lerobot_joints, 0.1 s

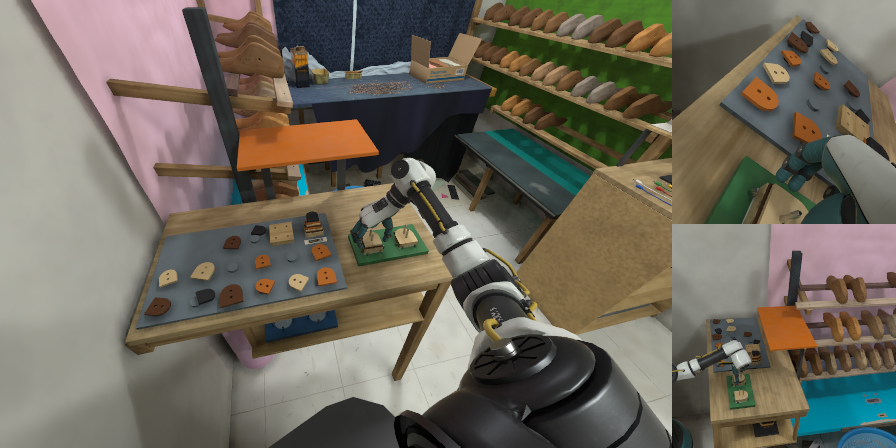R joints 26 44 81 77 -97 -69, 458 -415 52, 0 0 -100, 33 94 0, 62, tips 14 8 124, 24 85 125, 7 85 126, -10 41 65, -21 40 59. Torso joints 457. Base. Head -31 44. Camera 62 -49 624, 62 -38 -69, -52 -85 0
{"j1.pos": 25.7, "j2.pos": 43.7, "j3.pos": 80.9, "j4.pos": 77.4, "j5.pos": -97.4, "j6.pos": -68.6, "grip.pos": 65, "thumb_x.pos": 14.4, "thumb_y.pos": 7.9, "thumb_z.pos": 124.4, "index_x.pos": 23.9, "index_y.pos": 85.1, "index_z.pos": 125.5, "middle_x.pos": 6.6, "middle_y.pos": 85.5, "middle_z.pos": 125.6, "ring_x.pos": -10.2, "ring_y.pos": 40.8, "ring_z.pos": 65.1, "little_x.pos": -21.4, "little_y.pos": 39.5, "little_z.pos": 58.7, "t1.pos": 457.1, "forward.pos": 0.0, "left.pos": 0.0, "turn_left.pos": 0.0, "pan.pos": -31.5, "tilt.pos": 43.5}

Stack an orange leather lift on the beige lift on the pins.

{"j1.pos": 26.2, "j2.pos": 45.3, "j3.pos": 83.0, "j4.pos": 79.1, "j5.pos": -98.5, "j6.pos": -66.3, "grip.pos": 65, "thumb_x.pos": 14.4, "thumb_y.pos": 7.3, "thumb_z.pos": 124.4, "index_x.pos": 23.9, "index_y.pos": 85.7, "index_z.pos": 125.4, "middle_x.pos": 6.6, "middle_y.pos": 85.4, "middle_z.pos": 125.6, "ring_x.pos": -10.2, "ring_y.pos": 39.9, "ring_z.pos": 65.5, "little_x.pos": -21.0, "little_y.pos": 39.5, "little_z.pos": 59.2, "t1.pos": 457.1, "forward.pos": 0.0, "left.pos": 0.0, "turn_left.pos": 0.0, "pan.pos": -31.4, "tilt.pos": 43.5}
